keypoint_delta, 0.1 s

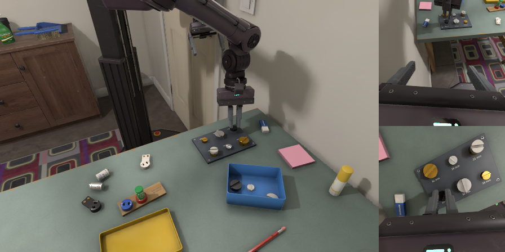R 128 496 603, 2 97 -26, -100 0 -5, 13. L 63 373 940, 19 66 -73, -97 4 -22, 110. Camera 548, -3 64 77, 100 5 0

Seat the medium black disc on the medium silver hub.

R500507500 L500500500500500500500500500
